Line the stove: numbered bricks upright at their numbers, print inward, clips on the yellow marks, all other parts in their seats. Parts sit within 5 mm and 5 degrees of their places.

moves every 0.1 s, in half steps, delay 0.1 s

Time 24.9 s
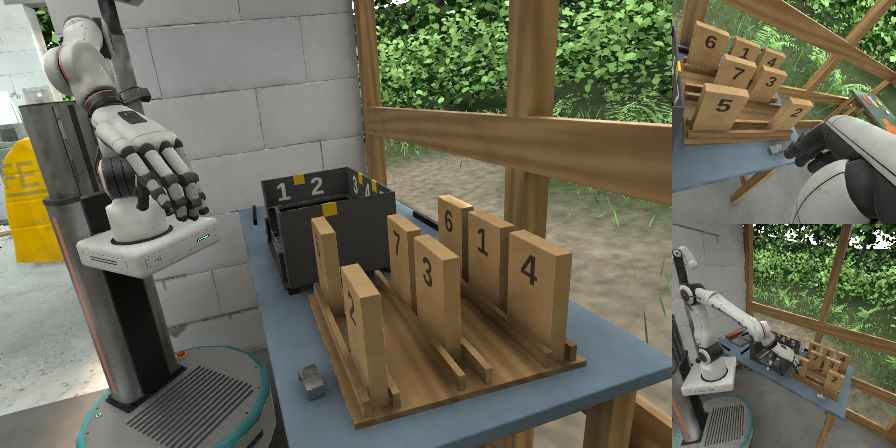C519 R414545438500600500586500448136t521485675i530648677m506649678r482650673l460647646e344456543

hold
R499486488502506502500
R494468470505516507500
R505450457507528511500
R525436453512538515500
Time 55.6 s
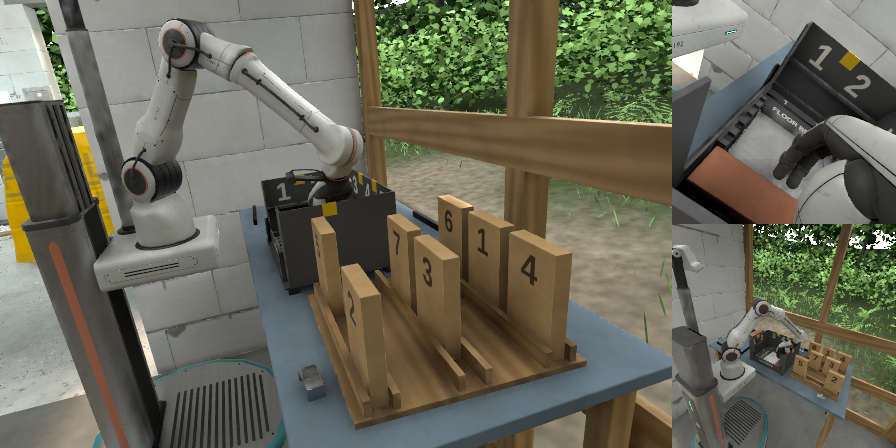C519 R483595501499600495472505596060t522525676i534607678m509607677r486560582l469558574e417468503

R515420573l501500505
R522414595i500504500r500500505l501500503
R522416603r500500503l500500502
R521420609r500500503l500500502
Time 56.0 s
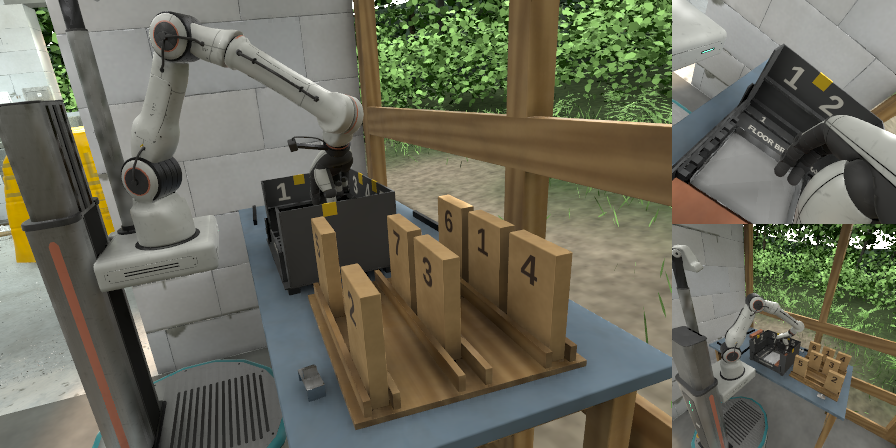C519 R486577518499600494472505596069t521521677i534611678m509612677r486558590l469557580e411464511

R521428611l500500502
R520436615r500499502l501500502
R520440619504500501500
R519450621507500497500l501499501
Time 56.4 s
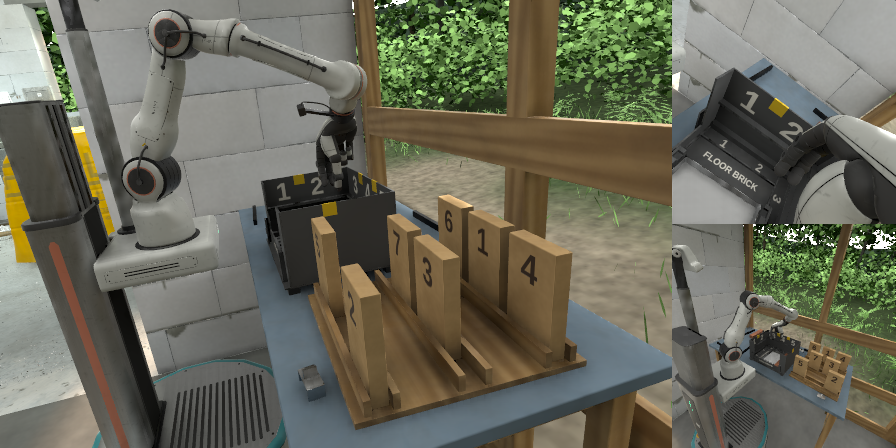C519 R491562543499600494472506596069t521521677i534611678m509612677r486557593l469557583e409463519

R519460624507500493500l500499501
R515472622510498489500
R515480624514498486500
R515490624517498484500
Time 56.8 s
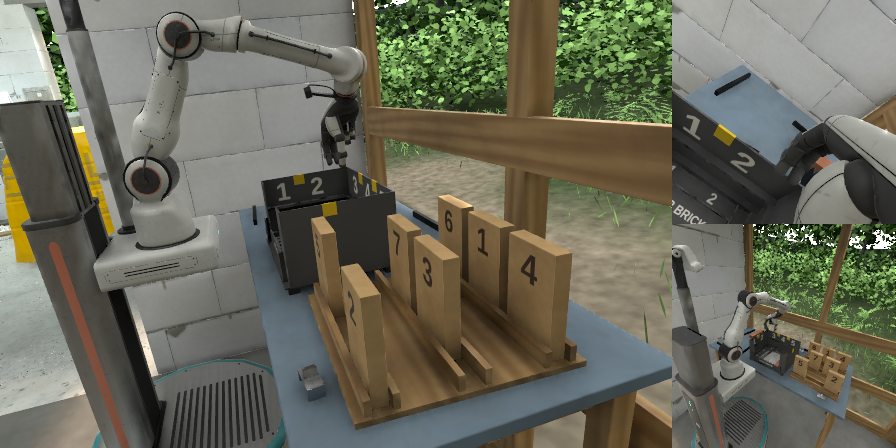C519 R496554570503600498471503596069t521521677i534611678m509612677r486557594l469556584e410463525

R517500626517498484500
R519514626512500490500
R520524627
R523538625505500497500
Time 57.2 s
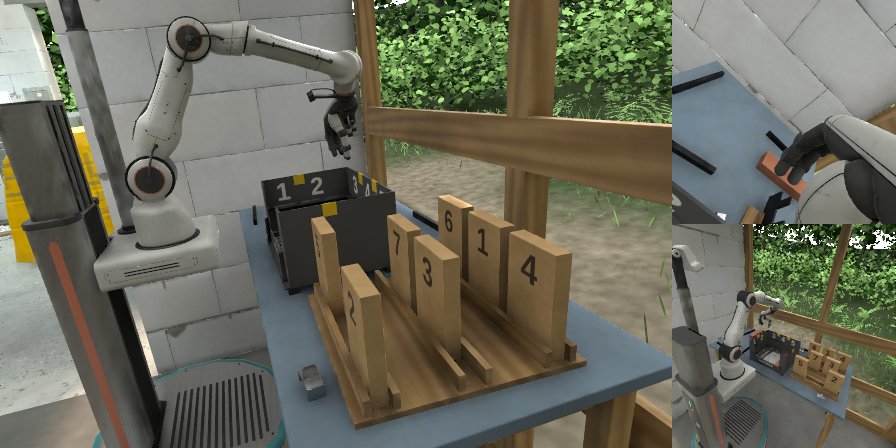C519 R500555599511599505470498595069t521521677i534612678m509612677r486557594l469556584e415467534

R524550619
R527562614
R528570608
R527580599
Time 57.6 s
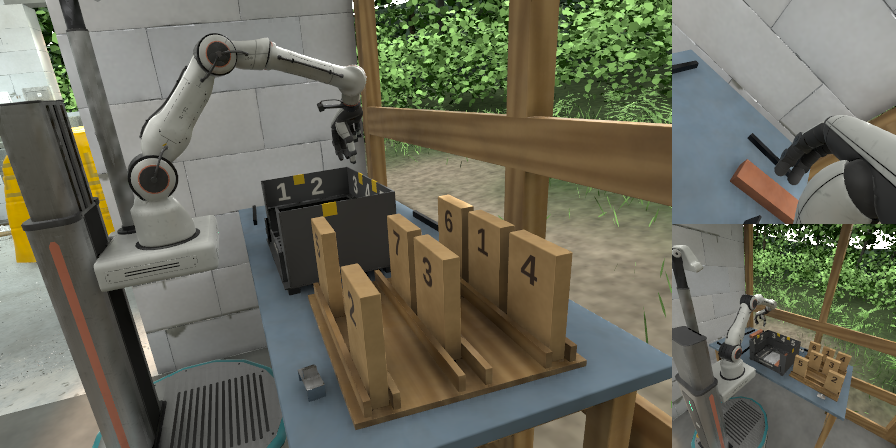C519 R506567626511599505470498595069t521521677i534612678m509612677r486557594l469556584e427479547

R528588593
R529594588
R528596579
R523580558
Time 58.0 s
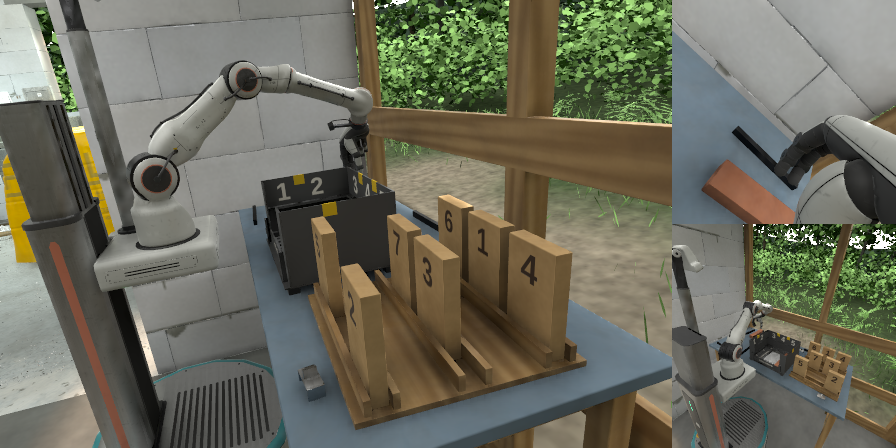C519 R512586647510599505470498595069t521521677i534612678m509612677r486557594l469556584e437499560

R516560539
R509532518
hold
hold
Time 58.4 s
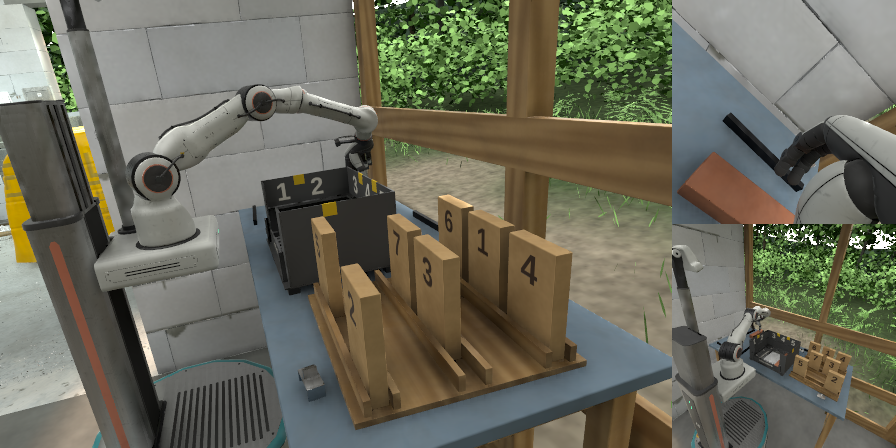C519 R515597655511599506470498595069t521521677i534612678m509612677r486557594l469556584e439507564

hold
hold
R500498498
R500506498
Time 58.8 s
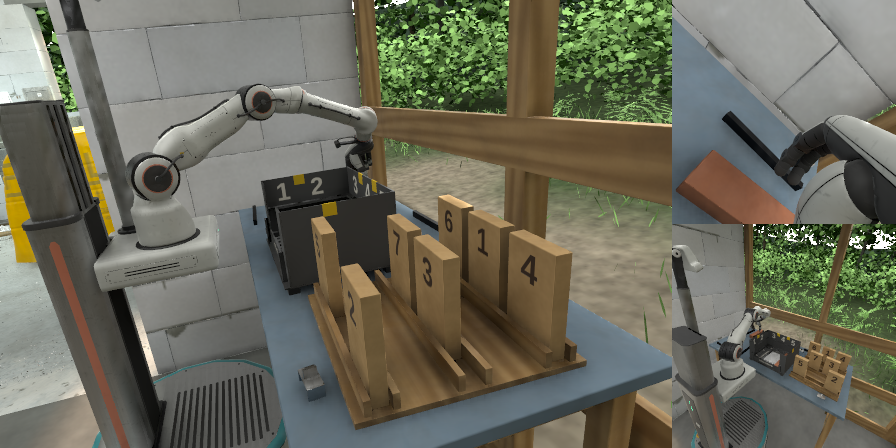C519 R515597654512599507470497595069t521521677i534612678m509612677r486557594l469556584e439506564

R501524496
R501536496
R503538496
R500532498t500505500i500495500m500496500
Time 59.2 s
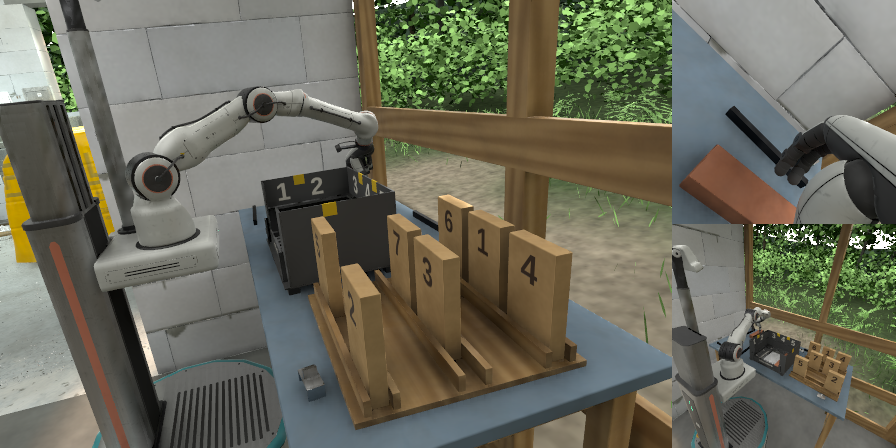C519 R515603654512599507470497595069t521521677i534612678m509612677r486557594l469556584e441510564

R500524498
R500512500t500505500i500495500m500496500
Rt500504500i500495500m500496501
Rt500504500i500495500m500496501
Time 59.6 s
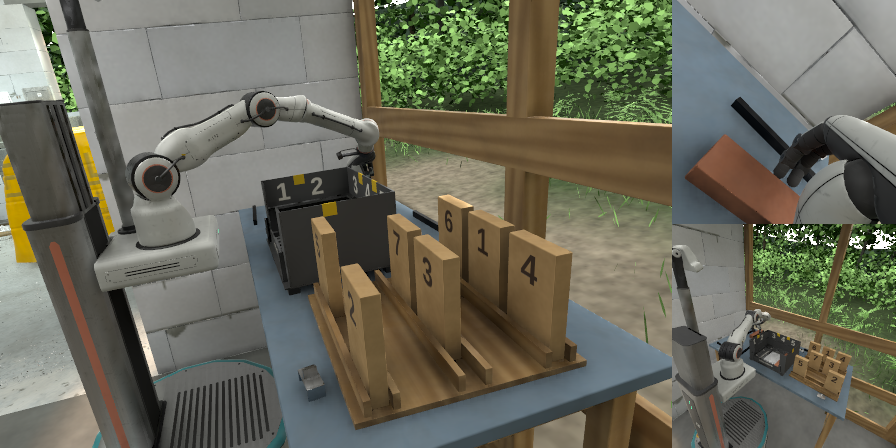C519 R516608654512599507470497595059t521526677i534606678m509607677r486557594l469556584e441512565

Rt500504500i500495500m500495500
Rt500499500i499500500m500494500
Rt500499500m500494500
Rt500508499i499496499m500497499r500500499l501500500
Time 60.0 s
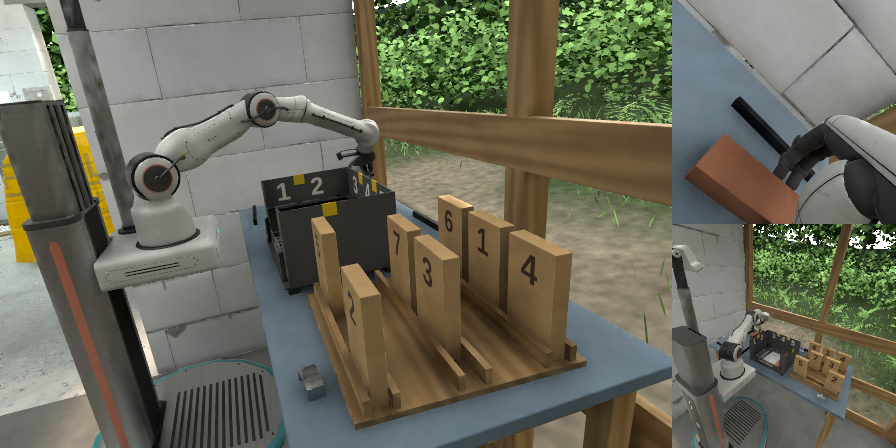C519 R516608655512599507470497595054t521527677i533603678m509602679r486557594l469556584e441512565

R499498496t502522496i499489498m500492497r500501496l501500497
Rt503534492i499484497m499485495r500500496l501501496
R499484494500506500500t503535491i499482496m499483494r500500496
R500462488500514500500t503535491i498481496m499482494r500500496l501501496
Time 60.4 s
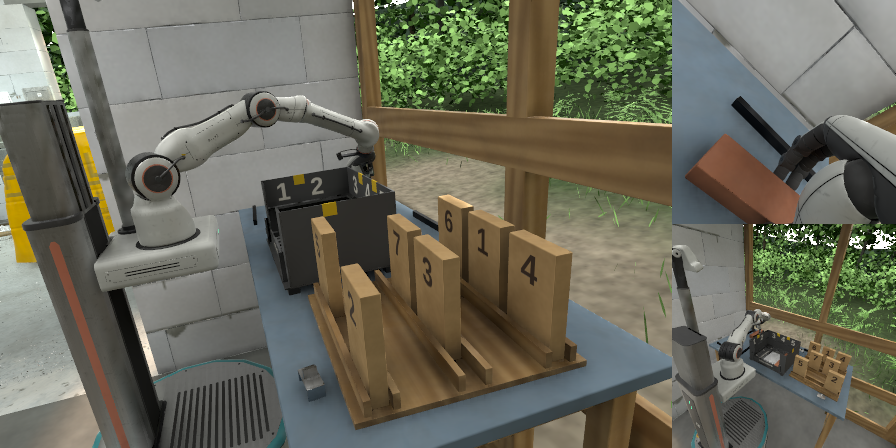C519 R516608654512599506472497596050t521530677i534601678m509602678r486557590l470556581e441511564

R499428480500526498500r500500496
R499394469500538498500t503535490r500501496l500501497
R494376459498546500500r500501496l500501497
R492378448498550500500
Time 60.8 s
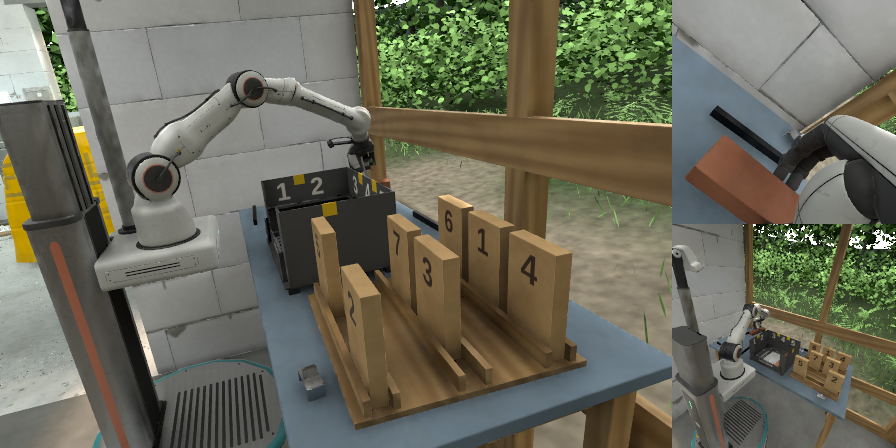C519 R516590648513599503498497600050t521530677i533601678m509601678r486558585l470558576e432491558

R489386440498554500500r499501496l500501497
R487396431498556500500
R485406429496554499500
R481418426496552499500r500502498l500501498
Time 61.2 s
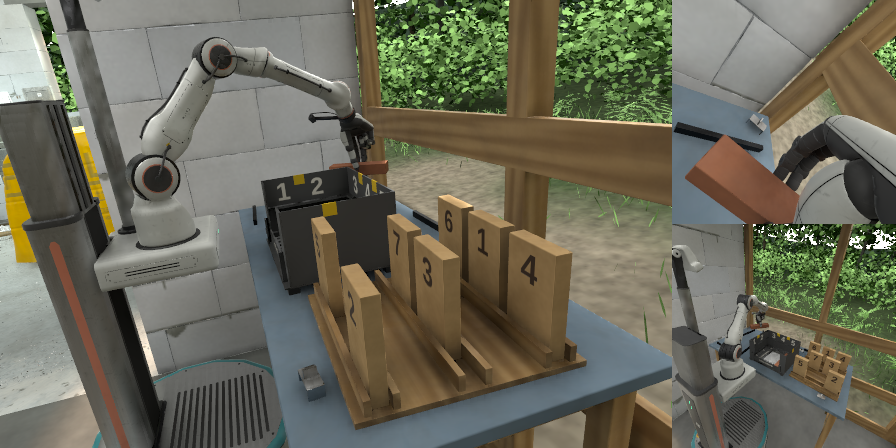C519 R513569633513599497539498592049t521530677i533601678m509601678r486558581l469559574e415471547

R481428426496550499500
R480436422496550499500
R478442420496548501500
R477450417496550501500
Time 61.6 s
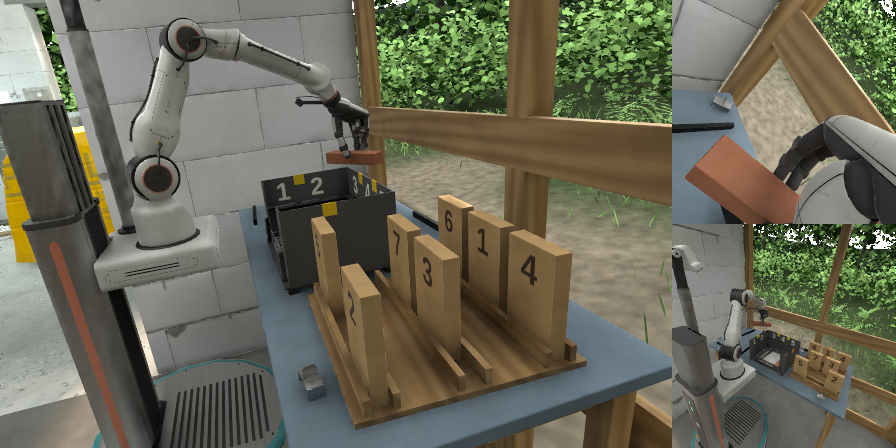C519 R508556616510599492571498571049t522530677i533601678m509601678r486560579l469560572e400462538

R477454413494554501500
R474460409494554501500
R473462403494556501500
R471466400496556501500
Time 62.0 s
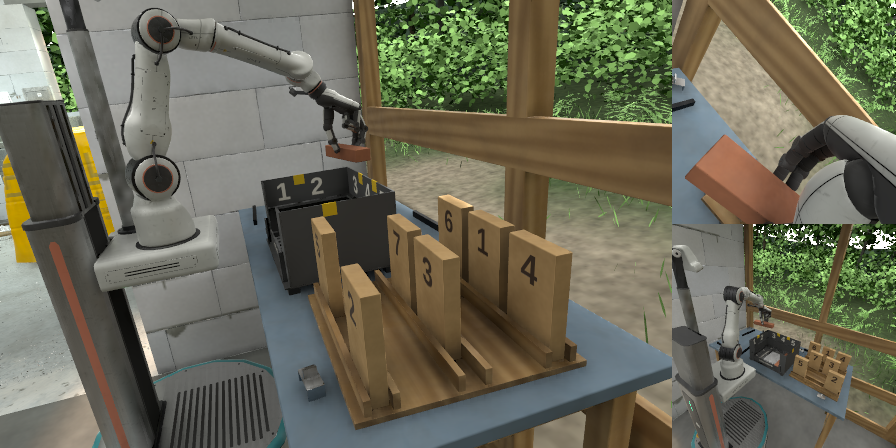C519 R502549597504599489593500536049t522530677i533601678m509601678r486560579l469560572e388457529

R473470403496556501500
R470476398494558501500
R470480398493558503500
R466484397495558503500
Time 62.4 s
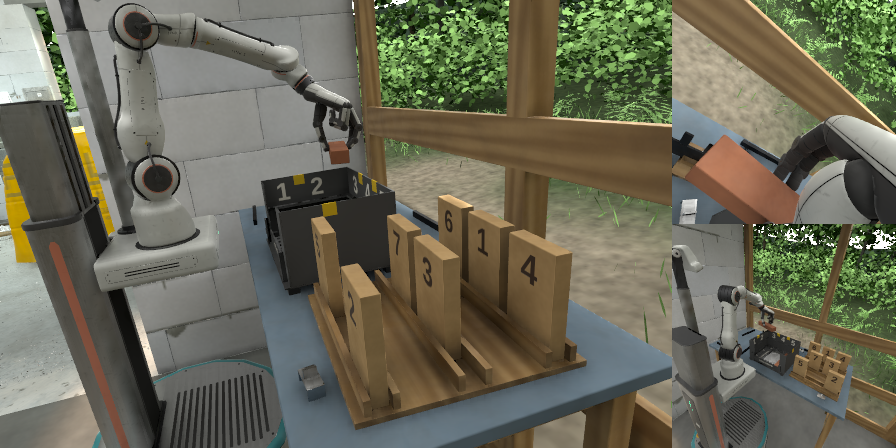C519 R495545575498599488600501494049t522530677i533601678m509601678r486560579l469560572e379455523

R464490397495558503500
R459500398495556503500
R457512400495556503500
R454532410497558504500
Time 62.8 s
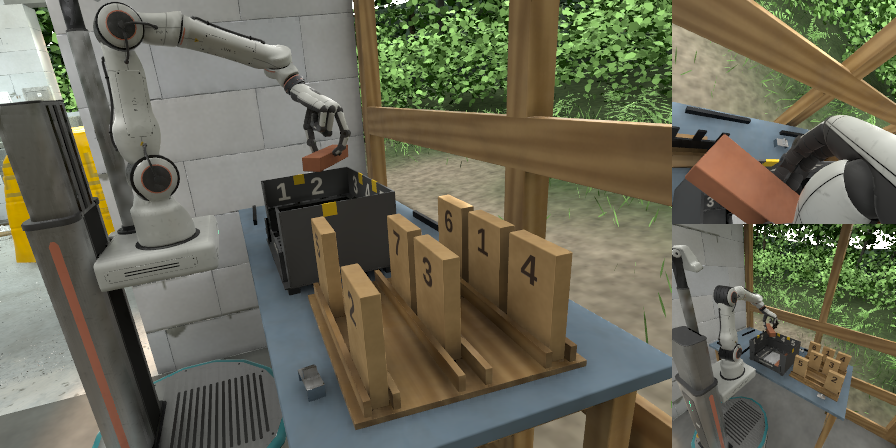C519 R485547554492599490588502452049t522530677i533601678m509601678r486560579l469560572e373455519

R450554421497558504500
R452578448495558503500
R457598477495558503500t501535490r499502500
R463612506497556504500
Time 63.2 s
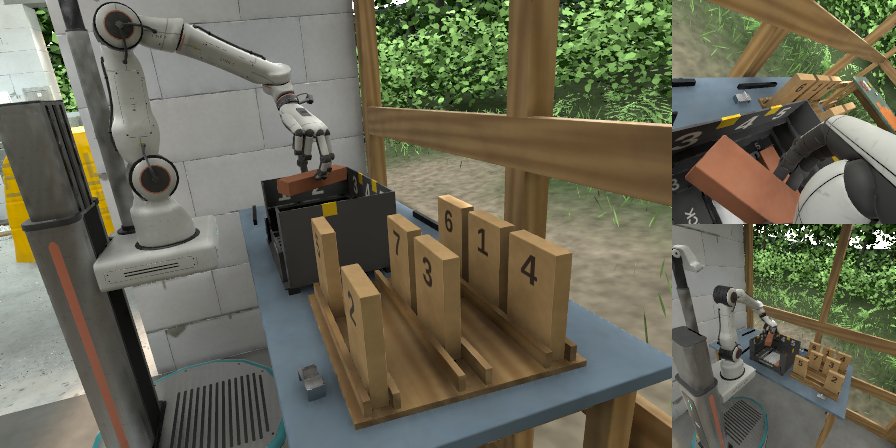C519 R474564543488599495559503419049t521530677i533601678m509601678r486560579l469560572e378455521

R469616528497554504500
R477596533499544504500
R484566526500530502500
R492528513500516500500
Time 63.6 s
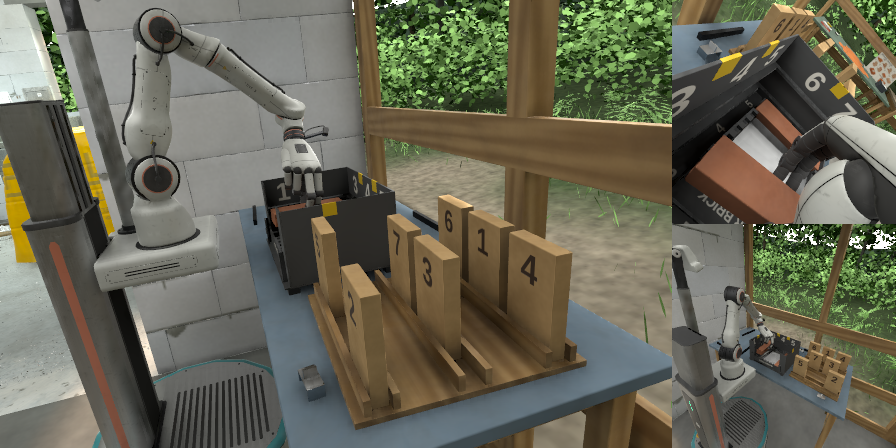C519 R469586549486599499529503404049t521530677i533601678m509601678r485562580l469560572e395459533

hold
hold
R501492496502500500500
hold
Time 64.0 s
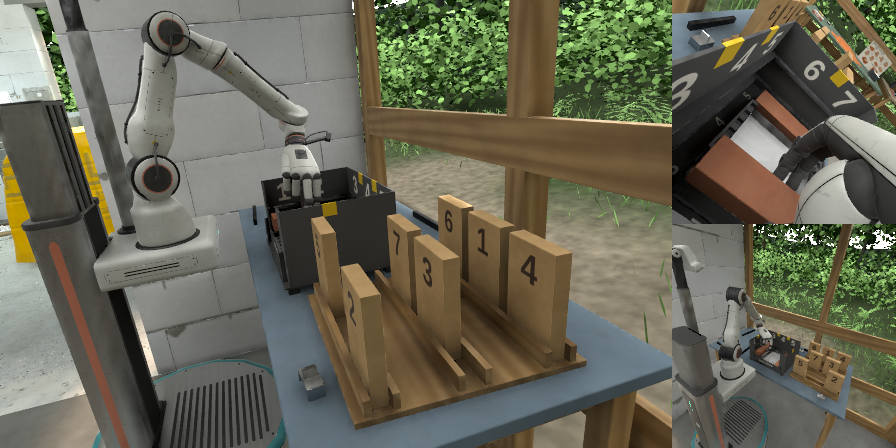C519 R469588550486599499526503404049t521530677i533601678m509601678r485562580l469560572e396460534

R498500500
R496508501501500496500
R496522501501500494500
R496532499
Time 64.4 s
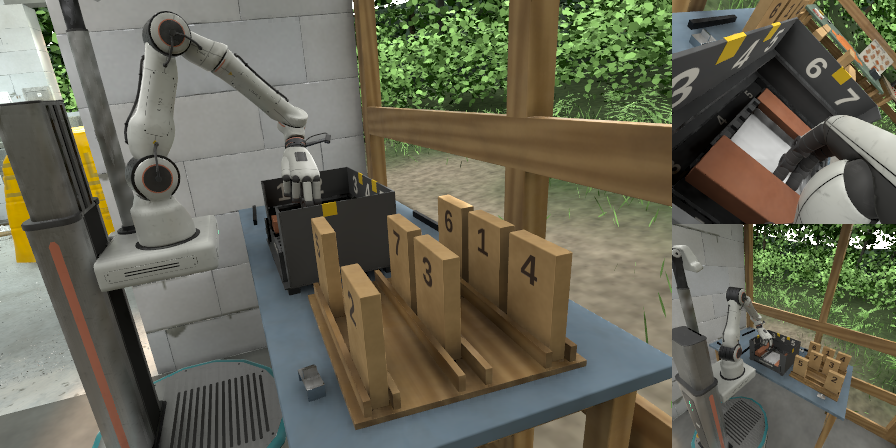C519 R468591550488599500526503404049t521530677i533601678m509601678r485562580l469560572e397460535

R498534498
R500528498
R500522498
R498516498
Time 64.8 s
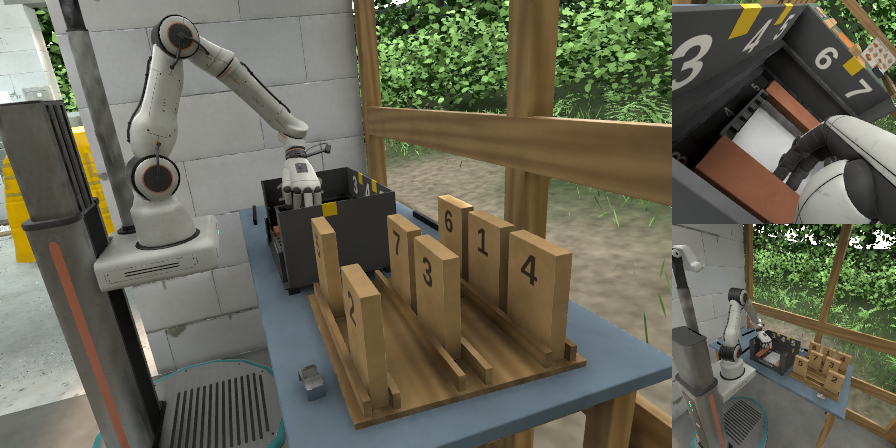C519 R468599550488599500526503404049t521530677i533601678m509601678r485562580l469560572e401462538

R498506498
hold
hold
R498502498t501523495i499488498m500489497
Rt500506499i500497499m500497499
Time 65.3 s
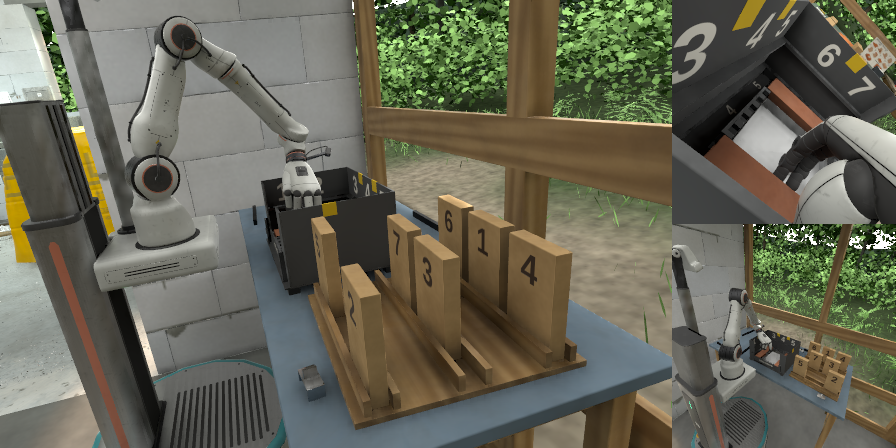C519 R468600550489599499526502404050t521530677i533601678m509601678r485562580l469560572e402462539

Rt500499500i500501500m500501500
R498500498t500499500i500502500m500502500
R499490496i500503501m500503500
R499480494t500499500i500504501m500503500
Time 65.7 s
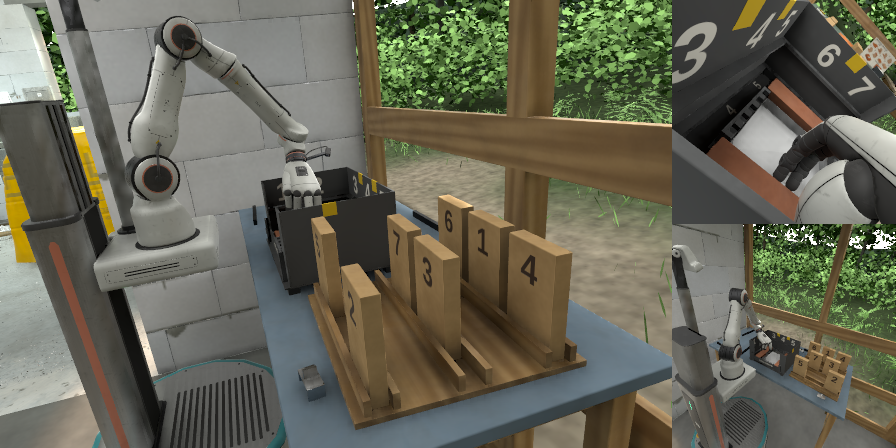C519 R468600550488599499526502404055t521527677i533603678m509603678r485562580l469560572e401462538

R499462492t500496500i500505500m500505500r500499502l500499502
R499444492t501505500i501496500m500496500r501496514l501496513
R497418493t501512500i501489500m500489500
R494398497t501514500i500487500m500487500
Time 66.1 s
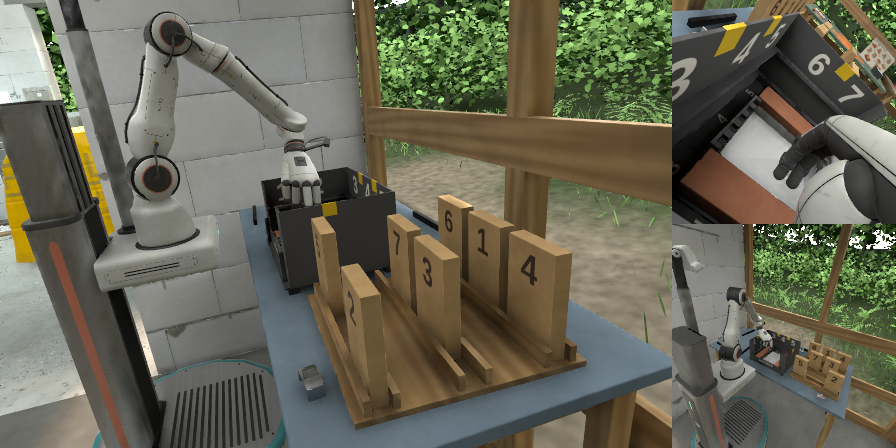C519 R468588549488599500526503404048t521531677i534600679m509601678r486557591l469556583e394459533

R491382505t500504499i500498499m500498499
R485378516t500509498i499495499m500496499r500500499l501500499
R480384537t499501500i500497500m500497500r500499500l501500500
R474400563t500502500r500500501
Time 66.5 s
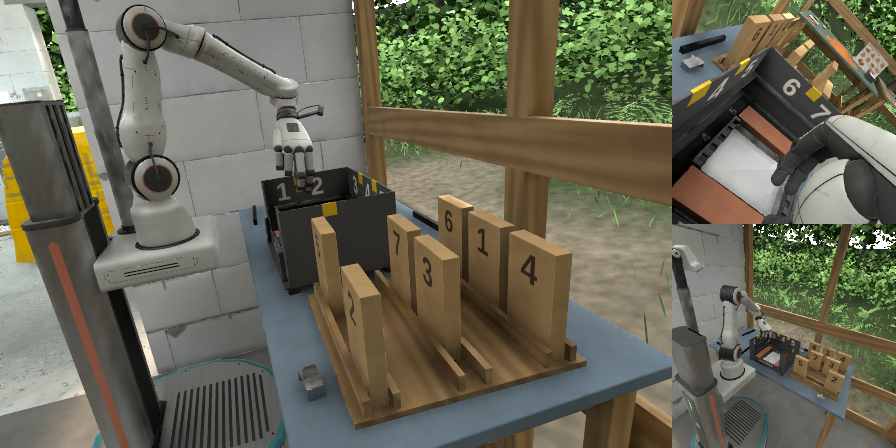C519 R465562553489599500526503404030t522541676i533592678m509593678r486557593l470556584e383456526

R467436592498496498500t500501501i500498500m500497500
R460472613499494496500t501512497i499494498m500494498r500500498l500500498
R459506617501492494500t500501500i500499500m500499500r499500500l500499500
R462530611501490494500t500503499i500498500m500498500r499500500l500500499
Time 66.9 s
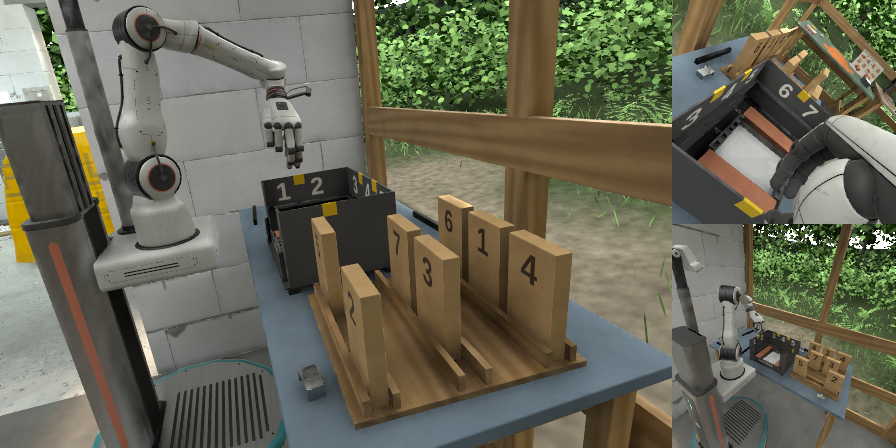C519 R458554575493600498530501405019t522547675i533588677m509588677r486557593l470555584e384457531

R469564594501490492500t501510497i500495499m500495498r500501497l500501497
R476592573503490492500t500498501i500501500m500501500r500500501l500500501
R481612554505492495500t499494502m500503501
R486620540505494495500l500500502
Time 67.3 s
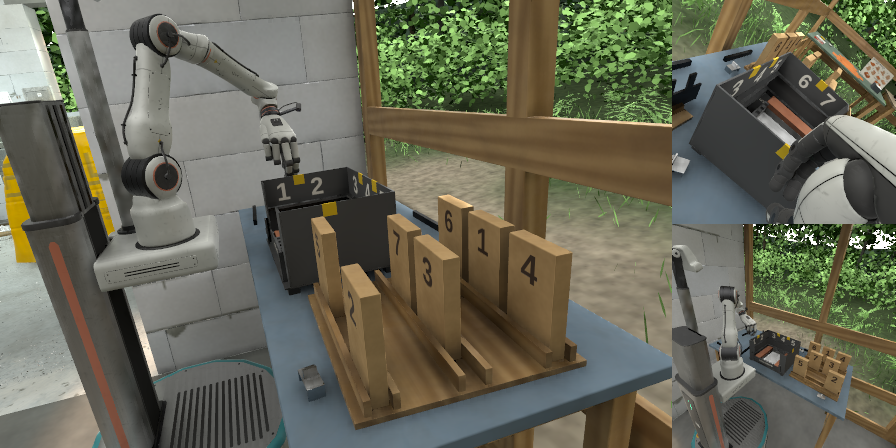C519 R453572592499600497536498407021t522546676i533589677m509589677r486557593l470555584e389460544

R488626535
R489622533l501500500
R492600527
R493570519
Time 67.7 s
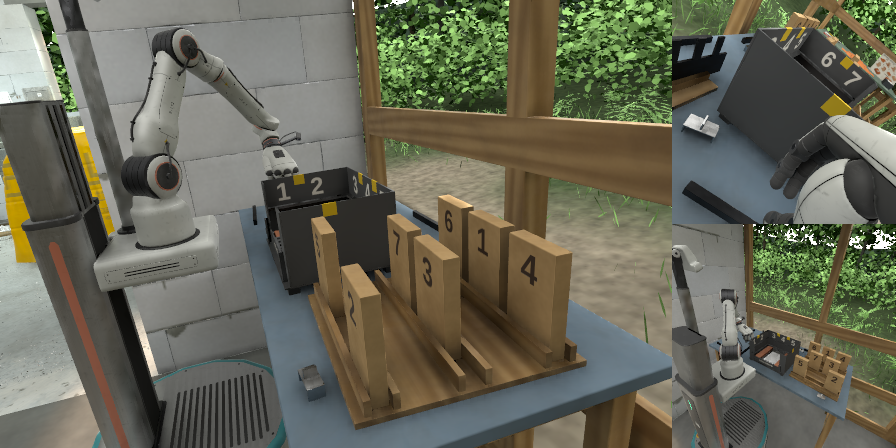C519 R451597599500600498537498407026t521543677i533590678m509590678r486557594l470555585e395468559

R496534510
R498512502
hold
hold
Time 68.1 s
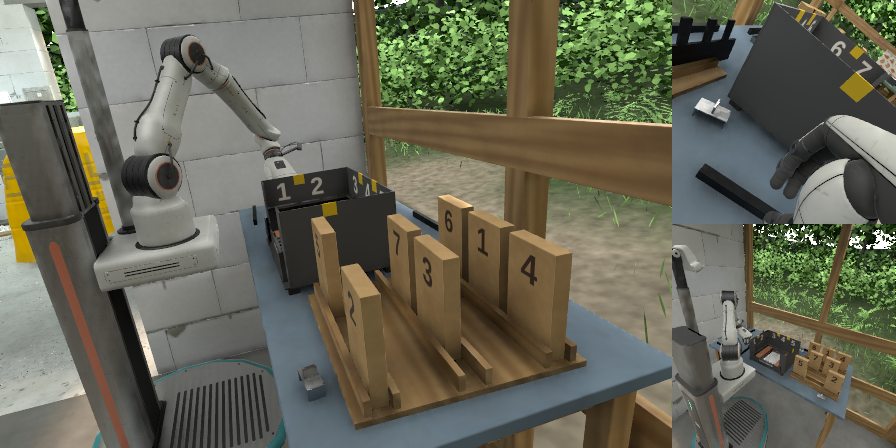C519 R451602600500600499538499407026t521543677i533590678m509590678r486557594l470555585e396470561

R500510498
R502524498
R502534498
R500536498t500503500i500499500m500498500
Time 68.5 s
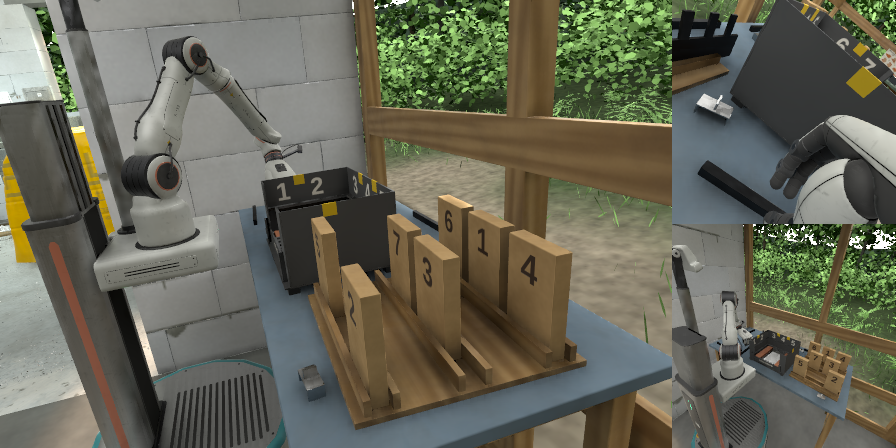C519 R451607600500600499538499407026t521543677i533590678m509590678r486557594l470555585e397472564

R498530498t500505500i500497500m500496500
R498520498t500505500m500495500
Rt500505500i500496500m500495500
Rt500504500i500497500m500495500
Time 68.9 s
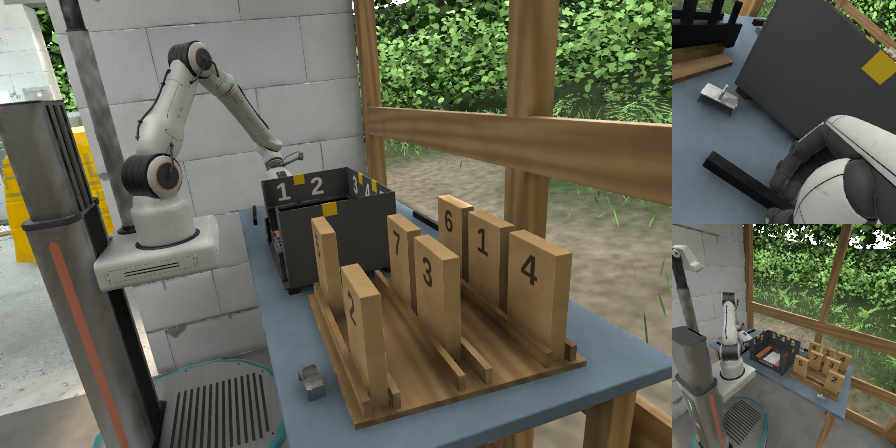C519 R451612600500600499538499407016t521548677i533586678m509585678r486557594l470555585e399474566

R500498498t500504500i500496500m500495500
Rt500505500i500496500m500501500
Rt500500499m500501500
Rt500502499i500501500m500498499
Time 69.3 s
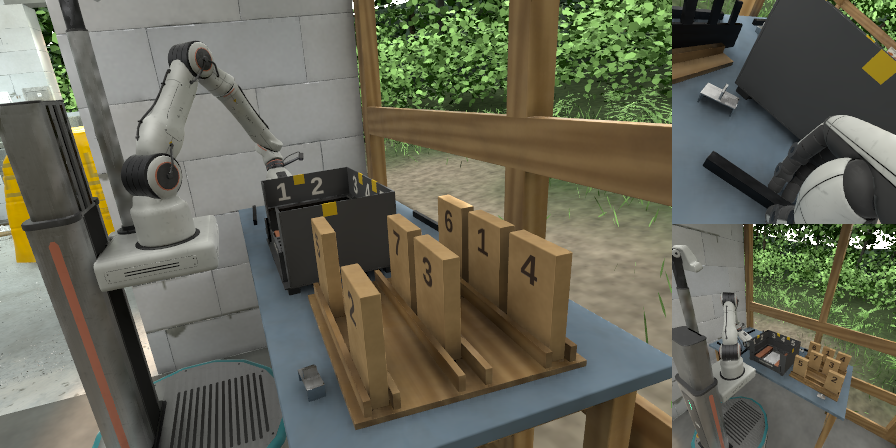C519 R451612600500600499538499407012t521550677i533583678m509584678r486557594l470555585e399474566

Rt501514496i499495498m500492497r500500498l500500498
Rt503527491i498489496m499486494r500500496l500500496
Rt504535486i497484494m499483492r500500496l501500496
Rr500500496l501501496
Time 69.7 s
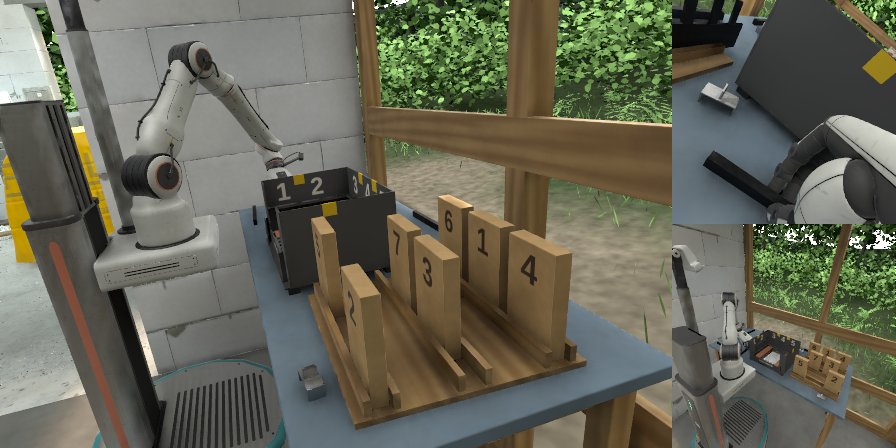C519 R451612601500600499538499407008t521553676i533582677m509582678r486557591l470556581e399474566

Rr500500496l501501496
Rr500501496
Rr500501496l500501497
Rr500501496l500501497
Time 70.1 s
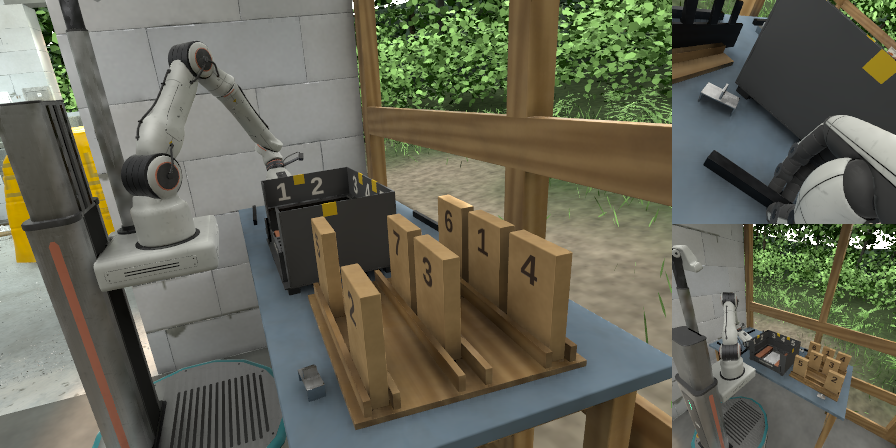C519 R451612601500600499538499407008t521553676i533582677m510582678r486557586l470557577e399474566

hold
Rm498483492r500501496l500501497
R501498496
hold
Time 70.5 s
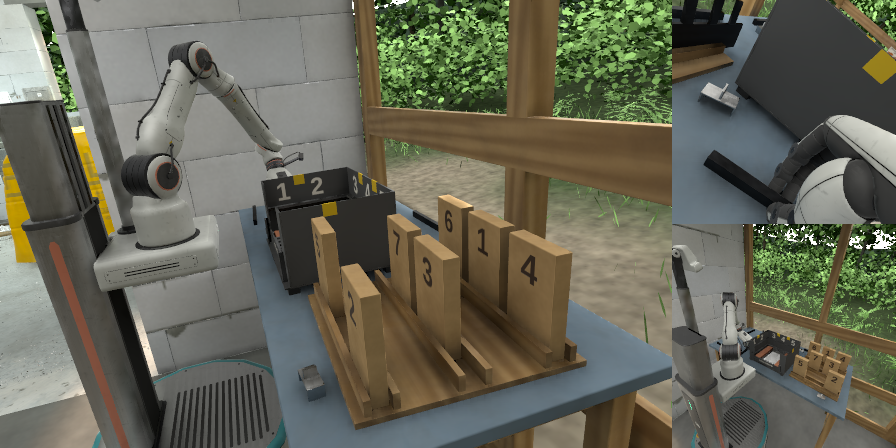C519 R451612600500600499538499407008t521553676i533582677m509582678r486558581l469558573e399474566

Rr499502499l500501499
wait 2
R501476494r500502499
R506448491
R510408487
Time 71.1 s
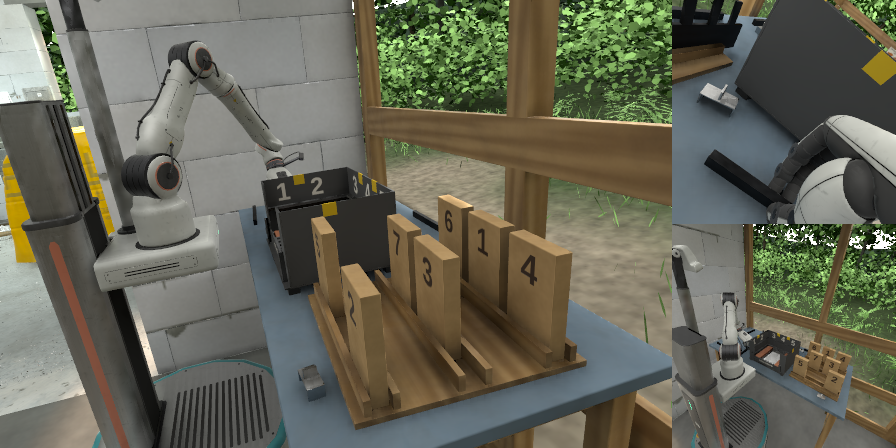C519 R452609600500600499538499407008t521553676i533582677m509582678r486561580l469559572e398471563

R515378482
R518366476
R519368471
R522374463502502500500
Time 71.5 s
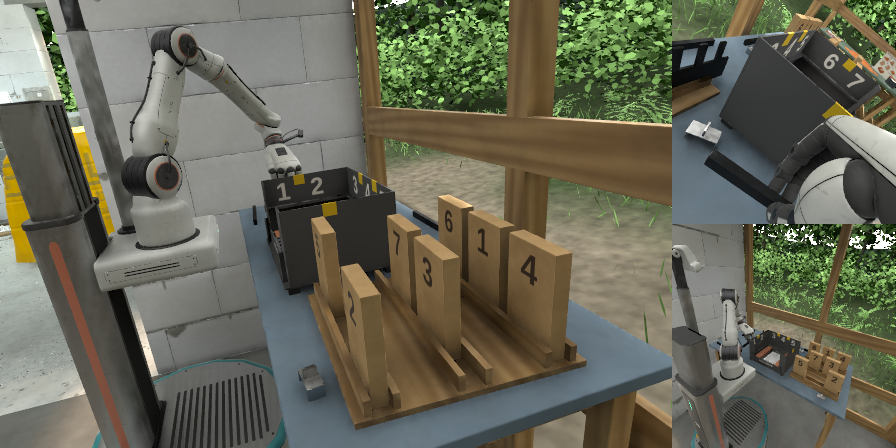C519 R455583596500600500538500407008t521553676i533582677m509582678r486561579l469559572e391462548

R526378453506504501500
R533388434512504504500
R538406415517506507500
R543442393521508509500
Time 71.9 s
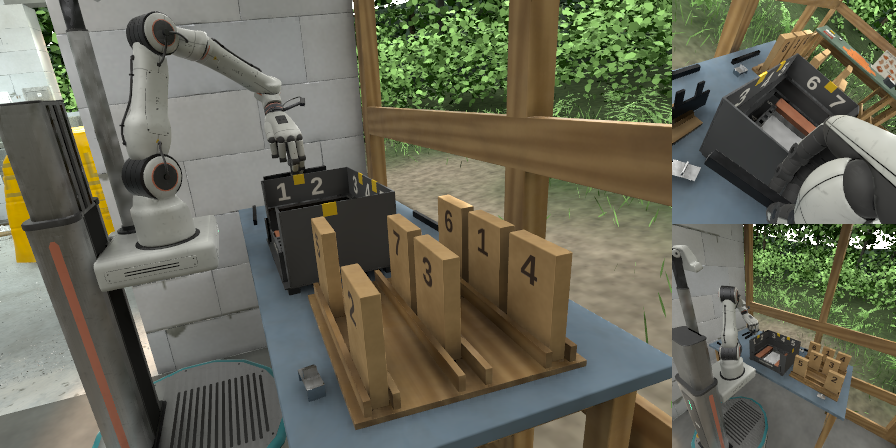C519 R461559584497600507536508407008t521553676i533582677m509582678r486561579l469559572e383457531

R543480379521510507500
R539524379519510507500
R534554386519508505500
R524582399516508502500
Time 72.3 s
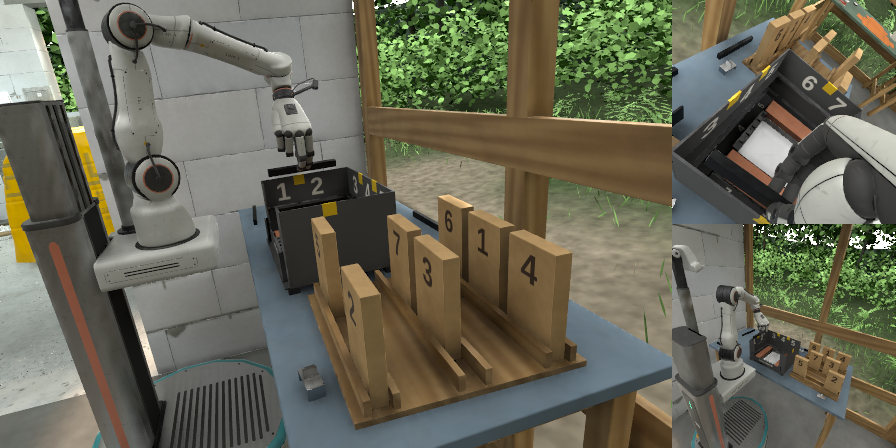C519 R470558560491596525528526408008t521553676i533582677m509582678r486561579l469559572e377455521

R514598411512506502500
R506608426
R502610438
R499590455
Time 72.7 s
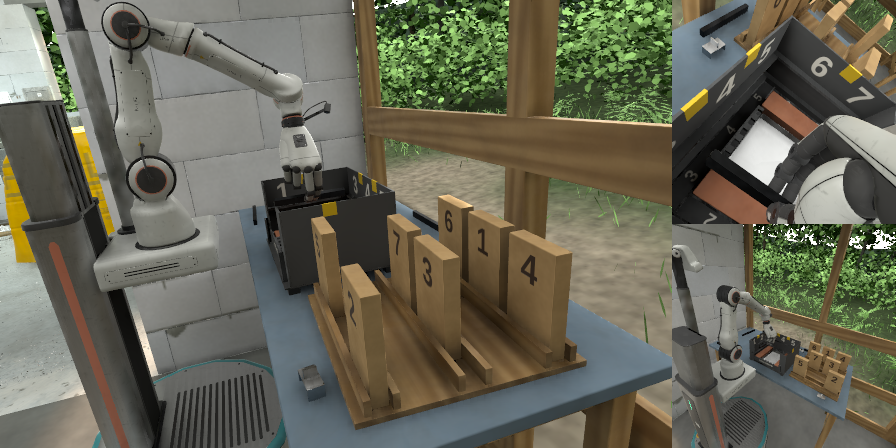C519 R472580543489594534525535410008t521553676i533582677m509582678r486561579l469559572e383456522

R496564471498502498500
R498532486
hold
hold
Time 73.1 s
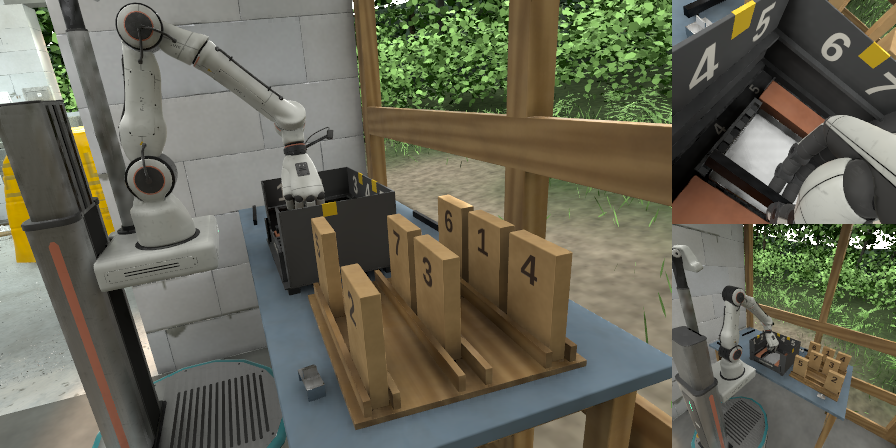C519 R472593537490594534525535410008t521553676i533582677m509582678r486561579l469559572e387456522

hold
hold
hold
R498498500
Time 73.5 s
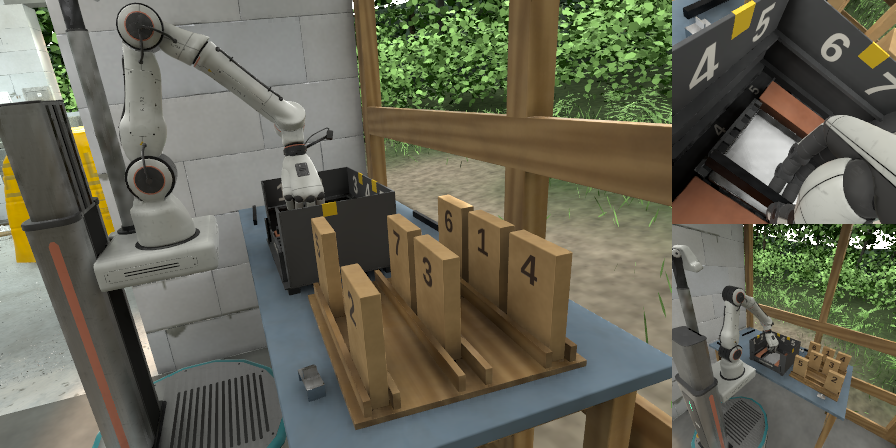C519 R472592538491594533525534409008t521553676i533582677m509582678r486561579l469559572e387456523

hold
hold
hold
R498506500503498496500t503532487
R496514499503496494500
